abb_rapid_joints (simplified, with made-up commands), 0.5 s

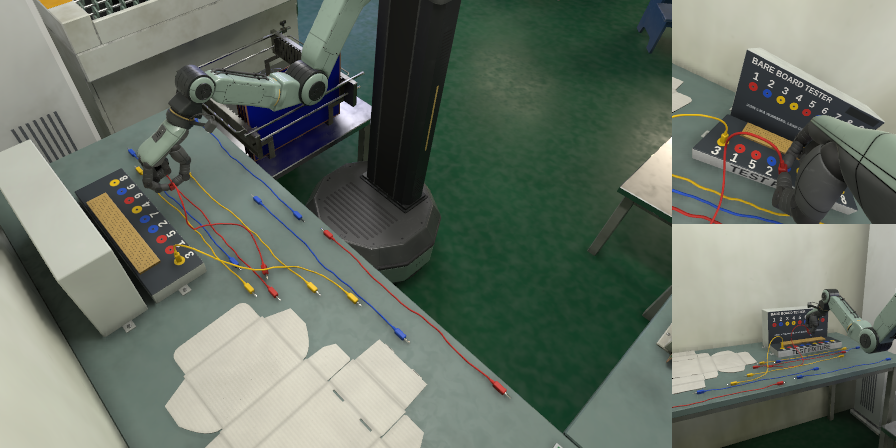R joints 0 30 90 1 -79 12, 771 31 897, 8 14 -99, 99 -16 5, 0, tips 21 43 128, 24 69 131, 8 54 75, -14 52 67. Torso joints 595. Base. Camera 999 916 1761, -41 -48 -78, -76 66 0
MoveAbsJ [0.1,29.7,90.4,1.1,-79.2,12.0], v10, fine, tool0;
g_MoveTo 0.0;
Set_thumb [21.4,42.5,128.5];
Set_index [24.2,69.1,131.3];
Set_middle [7.9,53.8,75.3];
Set_ring [-13.6,52.2,67.2];
Set_torso [595.3];
Set_base [0.0,0.0,0.0];

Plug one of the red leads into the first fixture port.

MoveAbsJ [-0.8,32.3,75.5,17.4,-62.3,22.6], v200, fine, tool0;
g_MoveTo 0.1;
Set_thumb [27.4,70.4,110.3];
Set_index [31.3,42.1,111.1];
Set_middle [7.9,53.0,75.8];
Set_ring [-13.6,51.6,67.2];
